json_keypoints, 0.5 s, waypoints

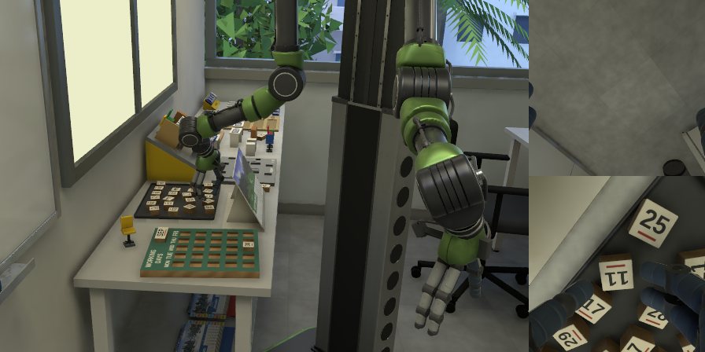R 171 -432 50, 0 0 -100, 100 7 0, 37, tips 0 -28 145, 12 27 146, -12 26 146. L 442 594 234, 0 0 -100, -100 0 0, 126, tips 0 75 145, 12 -74 147, -12 -74 147. Base. Camera 1198 956 720, -64 -69 -33, -74 67 3
{"right": {"points": [171.0, -431.7, 170.1, 142.3, -433.5, 50.1, 199.5, -429.6, 50.1], "thumb": [0.0, -27.7, 145.0], "index": [11.5, 26.8, 146.4], "middle": [-11.5, 26.5, 146.2]}, "left": {"points": [441.9, 594.1, 353.8, 368.6, 593.8, 234.0, 514.7, 593.9, 233.7], "thumb": [0.0, 75.2, 145.4], "index": [11.5, -74.1, 146.5], "middle": [-11.5, -74.1, 146.5]}, "base": [0.0, 0.0, 0.000]}

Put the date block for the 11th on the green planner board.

{"right": {"points": [170.9, -431.3, 151.0, 146.7, -433.1, 31.1, 194.7, -429.5, 31.0], "thumb": [0.0, -22.6, 145.0], "index": [11.5, 21.3, 146.4], "middle": [-11.5, 21.5, 146.1]}, "left": {"points": [442.0, 593.9, 354.0, 368.6, 593.7, 234.2, 514.7, 593.8, 233.8]}}
